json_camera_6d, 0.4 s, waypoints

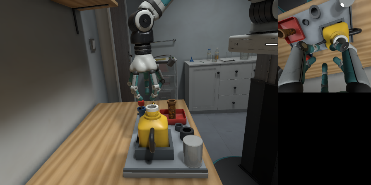R 28 7 618, 9 95 30, -97 15 -19, 55, tips 0 -36 146, 34 -11 147, 21 29 147, -21 29 146, -34 -11 147. Camera 415, -9 -95 -30
{"arm": {"position": [0.028, 0.007, 0.618], "rotation": [0.222, 0.277, -0.935, -0.971, 0.151, -0.185], "gripper": 0.055, "thumb": [0.000, -0.036, 0.146], "index": [0.034, -0.011, 0.147], "middle": [0.021, 0.029, 0.147], "ring": [-0.021, 0.029, 0.146], "little": [-0.034, -0.011, 0.147]}}

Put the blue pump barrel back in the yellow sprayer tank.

{"arm": {"position": [0.014, -0.002, 0.684], "rotation": [-0.071, 0.308, -0.949, -0.993, 0.066, 0.096], "gripper": 0.056, "thumb": [0.000, -0.036, 0.146], "index": [0.034, -0.011, 0.146], "middle": [0.020, 0.028, 0.146], "ring": [-0.022, 0.030, 0.146], "little": [-0.033, -0.011, 0.147]}}
